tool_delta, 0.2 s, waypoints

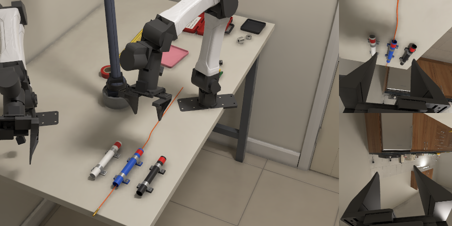R -406 927 917, 18 31 -93, 95 18 24, 75. L -58 916 1101, -16 91 -38, 92 0 -39, 75. Camera 1836, 0 64 77, 100 -1 0

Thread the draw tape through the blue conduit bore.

done
